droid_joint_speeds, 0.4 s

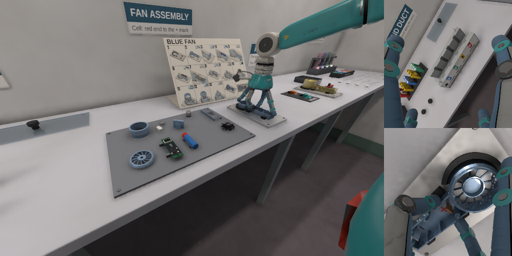R joints 39 85 -56 83 -88 69 -76, 409 -579 24, 1 0 -100, -13 -99 0, 29, tips 0 -22 123, 82 0 119, 0 20 123, -84 0 118. L joints 11 65 62 144 -70 105 -65, 268 372 369, 69 -37 -62, -46 -89 1, 126, tips 0 73 123, 73 0 123, 0 -73 123, -73 0 123. Torso joints 438. Base. Head -38 32. Camera 147 -55 247, 67 -53 -52, -62 -79 0

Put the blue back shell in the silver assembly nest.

[0.00, 0.00, 0.00, 0.00, 0.00, 0.00, 0.00, 0.70, 0.000, -0.025, 0.004, -0.006, 0.000, 0.003, 0.000, 0.029, 0.006, 0.000, 0.000, 0.000, 0.00, 0.00, 0.00, 0.00, 0.00, 0.00, 0.00, 0.00, 0.000, 0.000, 0.000, 0.000, 0.000, 0.000, 0.000, 0.000, 0.000, 0.000, 0.000, 0.000, 0.000, 0.000, 0.000, 0.000, 0.00, 0.00]
